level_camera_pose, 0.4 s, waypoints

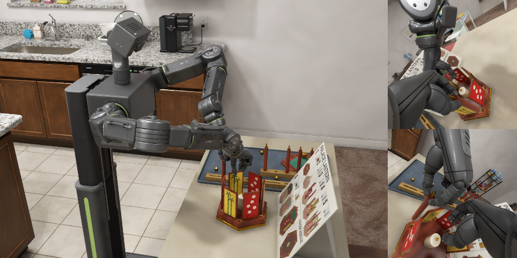R 148 790 1302, -1 100 1, 64 0 77, 27, tips 12 20 104, 20 59 105, 5 58 105, -8 34 56, -18 33 50. L 99 768 1357, 1 100 -1, -60 1 80, 7, tips 13 -28 105, 18 -49 106, 3 -47 105, -8 -34 56, -18 -33 50. Base. Camera 979, -1 43 90, 100 2 0
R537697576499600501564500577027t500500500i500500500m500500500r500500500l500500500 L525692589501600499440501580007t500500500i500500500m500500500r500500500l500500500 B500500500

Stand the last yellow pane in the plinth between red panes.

R537696571499600500585501552027m499500500 L524699589501600499440502580000t501488496i499508497m500504498
